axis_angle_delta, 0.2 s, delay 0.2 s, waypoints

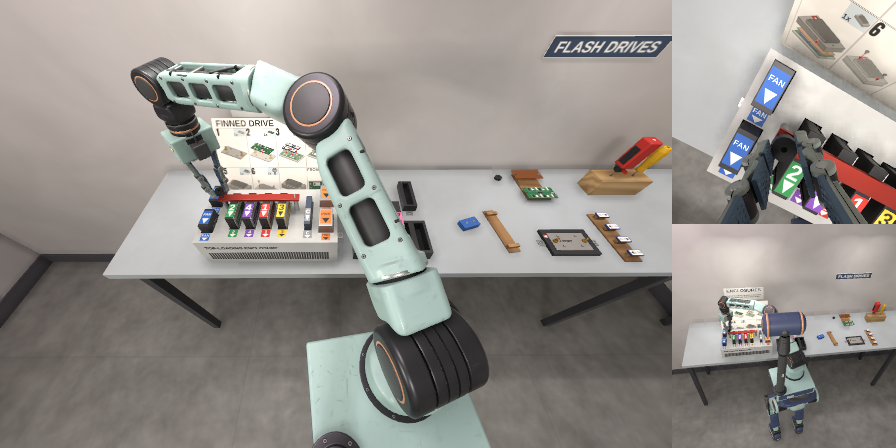R 539 382 206, 0 0 -100, 59 -81 0, 26. Base. Head -9 53. Camera -6 124 688, 60 -9 -79, -15 -99 0

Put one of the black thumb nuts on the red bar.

position: 0.0 0.0 -0.9; gripper: 0.0
base: 0.0 0.0 0.0
